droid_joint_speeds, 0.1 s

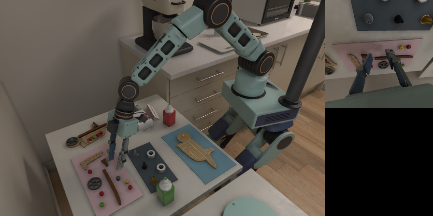R joints -17 44 -8 90 25 30 -39, 654 151 54, 29 17 -94, -51 86 0, 45. Torso joints 282. Base. Camera 631 734 703, -21 -77 -60, -96 27 -1

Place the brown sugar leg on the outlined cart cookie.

[0.22, -0.10, 0.14, 0.03, 0.11, -0.08, -0.14, 0.67, 0.000, 0.000, 0.000, 0.00]
